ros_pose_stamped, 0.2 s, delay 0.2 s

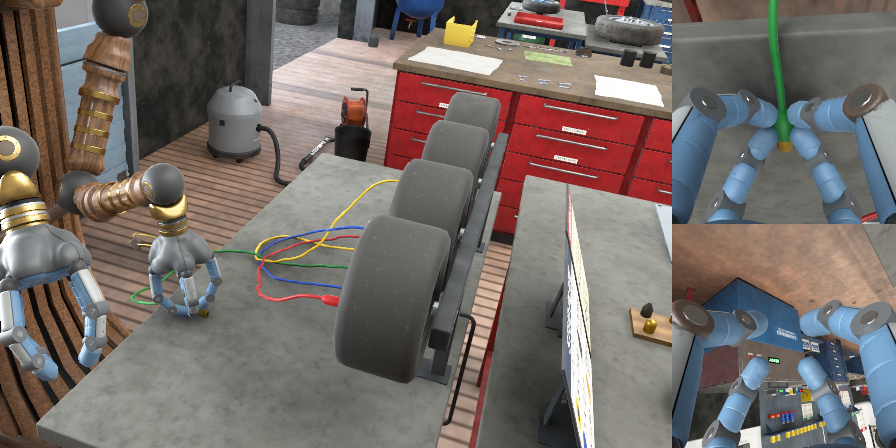R 571 -561 253, 53 -33 -78, 85 16 51, 47, tips 0 -33 179, 33 0 179, 0 33 179, -33 0 179. L 485 -115 15, 22 -1 -97, -66 73 -16, 16, tips 0 18 173, 19 -2 173, 3 -18 174, -17 4 173. Base. Camera 1064 -1056 829, -25 84 -47, 94 34 10
right_pose: {position: {x: 0.5705, y: -0.5613, z: 0.2531}, orientation: {x: 0.646, y: 0.688, z: 0.065, w: 0.324}}
right_gripper: {position: 0.0472}
right_thumb: {thumb_x: 0.0000, thumb_y: -0.0334, thumb_z: 0.1788}
right_index: {index_x: 0.0331, index_y: -0.0002, index_z: 0.1786}
right_middle: {middle_x: 0.0000, middle_y: 0.0335, middle_z: 0.1786}
right_ring: {ring_x: -0.0335, ring_y: -0.0002, ring_z: 0.1788}
left_pose: {position: {x: 0.4852, y: -0.1151, z: 0.0154}, orientation: {x: -0.361, y: 0.926, z: -0.047, w: 0.103}}
left_gripper: {position: 0.0161}
left_thumb: {thumb_x: 0.0000, thumb_y: 0.0178, thumb_z: 0.1727}
left_index: {index_x: 0.0188, index_y: -0.0025, index_z: 0.1732}
left_middle: {middle_x: 0.0028, middle_y: -0.0179, middle_z: 0.1737}
left_ring: {ring_x: -0.0172, ring_y: 0.0040, ring_z: 0.1734}
base: {forward: 0.0000, left: 0.0000, turn_left: 0.000}

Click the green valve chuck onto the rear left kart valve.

right_pose: {position: {x: 0.5709, y: -0.5617, z: 0.2528}, orientation: {x: 0.646, y: 0.688, z: 0.065, w: 0.324}}
right_gripper: {position: 0.0468}
right_thumb: {thumb_x: 0.0000, thumb_y: -0.0333, thumb_z: 0.1788}
right_index: {index_x: 0.0333, index_y: -0.0002, index_z: 0.1786}
right_middle: {middle_x: 0.0000, middle_y: 0.0331, middle_z: 0.1786}
right_ring: {ring_x: -0.0338, ring_y: -0.0005, ring_z: 0.1788}
left_pose: {position: {x: 0.4861, y: -0.1157, z: 0.0168}, orientation: {x: -0.361, y: 0.926, z: -0.050, w: 0.104}}
left_gripper: {position: 0.0012}
left_thumb: {thumb_x: 0.0000, thumb_y: 0.0118, thumb_z: 0.1700}
left_index: {index_x: 0.0048, index_y: 0.0020, index_z: 0.1652}
left_middle: {middle_x: -0.0012, middle_y: -0.0029, middle_z: 0.1647}
left_ring: {ring_x: -0.0032, ring_y: -0.0030, ring_z: 0.1654}
base: {forward: -0.0001, left: 0.0000, turn_left: 0.000}
